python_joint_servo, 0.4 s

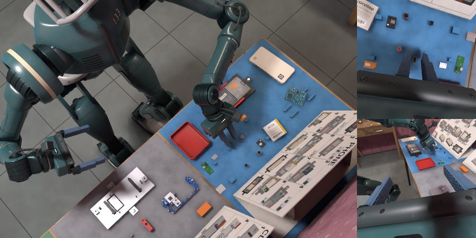R joints -13 33 43 139 -66 89 -49, 287 -232 201, 34 88 -32, 94 -30 18, 110. L joints 63 30 -75 103 -142 82 66, 539 92 31, 55 -2 -84, -6 -100 -1, 22. Torso joints 329. Base. Camera 791 -321 1400, -29 24 -93, 73 68 -5
right.servo_j([-0.228, 0.570, 0.756, 2.424, -1.151, 1.558, -0.849])
right.gripper.move(0.110)
left.servo_j([1.106, 0.530, -1.309, 1.804, -2.486, 1.436, 1.151])
left.gripper.move(0.022)
torso.move(0.329)
base.move(0.000, 0.000, 0.000)

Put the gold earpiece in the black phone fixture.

left.servo_j([1.094, 0.530, -1.316, 1.797, -2.498, 1.423, 1.153])
left.gripper.move(0.012)
